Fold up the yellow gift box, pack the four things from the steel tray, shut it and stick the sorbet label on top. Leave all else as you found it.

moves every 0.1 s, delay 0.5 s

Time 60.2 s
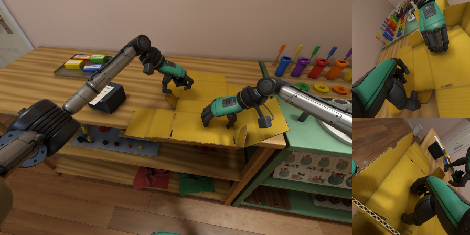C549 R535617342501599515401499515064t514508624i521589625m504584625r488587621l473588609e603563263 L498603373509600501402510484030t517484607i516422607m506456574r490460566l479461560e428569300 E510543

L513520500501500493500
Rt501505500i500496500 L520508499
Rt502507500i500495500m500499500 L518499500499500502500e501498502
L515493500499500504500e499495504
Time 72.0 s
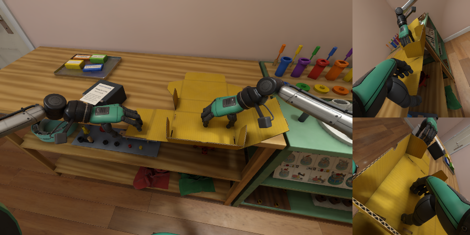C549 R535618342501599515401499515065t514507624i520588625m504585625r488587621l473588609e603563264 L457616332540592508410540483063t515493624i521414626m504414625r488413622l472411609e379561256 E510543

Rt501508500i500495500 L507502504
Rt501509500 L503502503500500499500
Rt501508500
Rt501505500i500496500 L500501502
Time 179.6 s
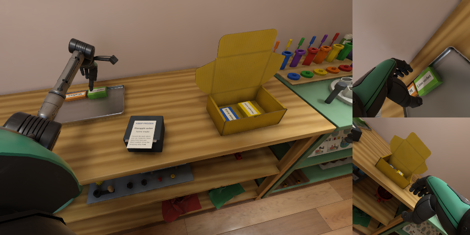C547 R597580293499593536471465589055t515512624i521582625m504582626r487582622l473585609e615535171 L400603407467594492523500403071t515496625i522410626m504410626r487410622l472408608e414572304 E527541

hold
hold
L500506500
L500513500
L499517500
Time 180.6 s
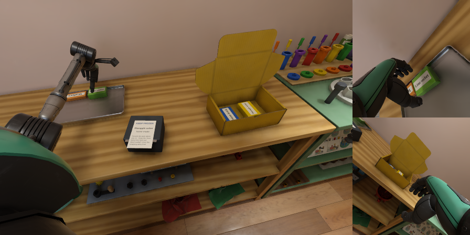C546 R597580293499593536471465589055t515512624i521582625m504582626r487582622l473585609e615535171 L400607407467594492523500403071t515496625i522410626m504410626r487410622l472408608e415573304 E527541

hold
hold
hold
L500500500
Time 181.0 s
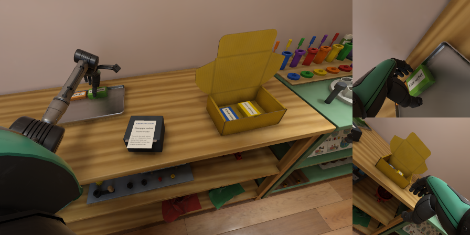C547 R597580293499593536471465589055t515512624i521582625m504582626r487582622l473585609e615535171 L400612407467594492523500403071t515496625i522410626m504410626r487410622l472408608e415575303 E527541

L500501500
L500503500
L500503499
L501502496
L502502493
L502502492i499500500
L502502492
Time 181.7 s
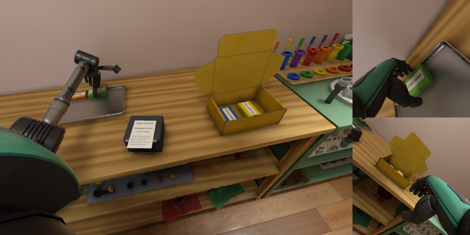C546 R597580293499593536471465589055t515512624i521582625m504582626r487582622l473585609e615535171 L400613407467594492523500403071t515496625i522410626m504410626r487410622l472408608e416575303 E527541

L502502492
L502502492i500501500
L501501495
L500500498
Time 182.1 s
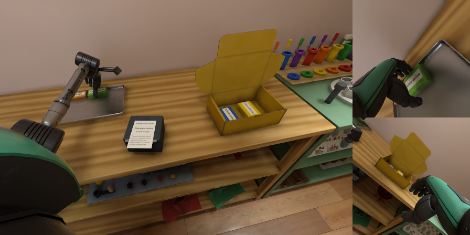C547 R597580293499593536471465589055t515512624i521582625m504582626r487582622l473585609e615535171 L401614405467594492523500403071t515496625i522410626m504410626r487410622l472408608e414577301 E527541

hold
hold
L500501500i500501500m500501500r500502500l500501500
L500503500t500497500i500505500m500505500r500505500l500504501
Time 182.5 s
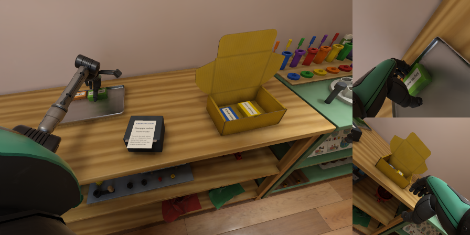C547 R597580293499593536471465589055t515512624i521582625m504582626r487582622l473585609e615535171 L402615402467594492523500403072t515496625i521409625m504410626r487410622l472408608e412578298 E527541

L501503501r500505500l500505501
L502502502i500505500m500505500r500505500l500507501
L503501503t500497499i500498500m500505499r500505500l500506500
L503501503t500497500m500505499r500505500l500504500
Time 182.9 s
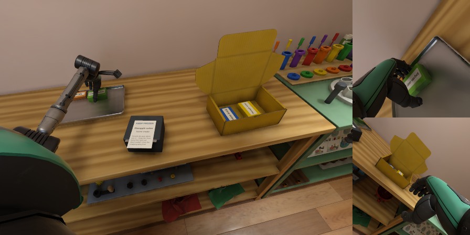C547 R597580293499593536471465589055t515512624i521582625m504582626r487582622l473585609e615535171 L402615402467594492523500403071t515496625i521410625m504410626r487410622l472408608e412578298 E527541

L502500502t500496500m500506500r500505500l500504500
L502500502t500495500m500505500r500505500l500505500
L502501502m500505500r500505500
L503501503t500501500m500502500r500505500l500504500
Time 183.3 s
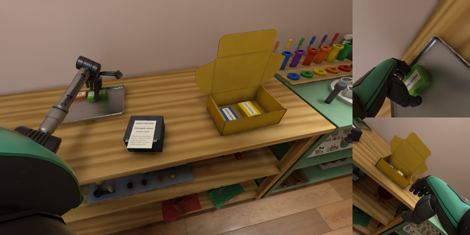C546 R597580293499593536471465589055t515512624i521582625m504582626r487582622l473585609e615535171 L402616403467594492523500403063t515493625i521415625m504416626r487416622l472416610e413578299 E527541

Lt500495500i500503500r500501500l500498500
Lt501489499i500506500m500502499r500499500
Lt501484499i500508500m500503499
Lm500504499r500501500
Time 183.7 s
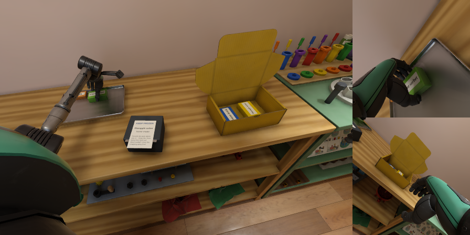C546 R597580293499593536471465589055t515512624i521582625m504582626r487582622l473585609e615535171 L403617404467594492523500403058t515489624i521411625m504421626r487422622l472422609e415578300 E527541

L500499500t500486499i500506500m501509499r501504499l500503500
L500493500m501511498
L499485500i500505500l500503500
L499480500t499486498
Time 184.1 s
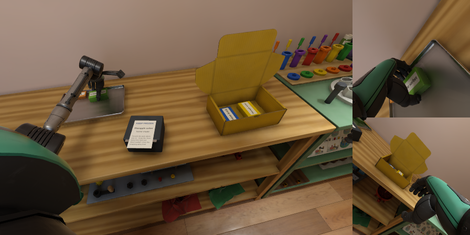C546 R597580293499593536471465589055t515512624i521582625m504582626r487582622l473585609e615535171 L404617404467594492523500403053t515487624i521417625m504420625r487421622l472420609e415578301 E527541

L501477497t498485498r500503500
L508474484501505500500
L515471469501510500500
L522474458500513500500
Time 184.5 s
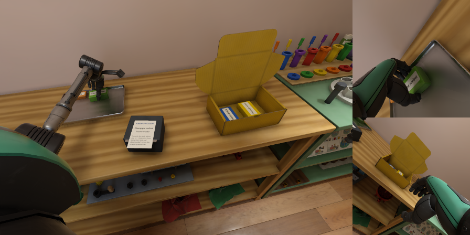C547 R597580293499593536471465589055t515512624i521582625m504582626r487582622l473585609e615535171 L404614404467594492523500403051t516487625i521419626m504421626r488422621l472423609e415577301 E527541

L528478456499513500500
L533484458499513500500
L537487461499513500500
L541490463499513500500
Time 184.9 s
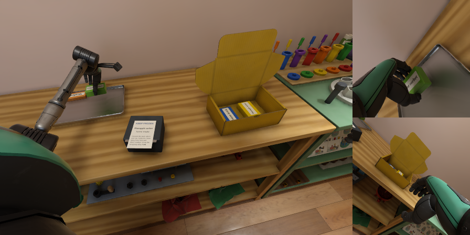C547 R597580293499593536471465589055t515512624i521582625m504582626r487582622l473585609e615535171 L406604398466594495517501401051t516487625i521420626m504422626r488422621l472423609e409578295 E527541

L543490465499513500500
L545491469499513500500
L547493472499513499500
L550494475499513499500t497485498
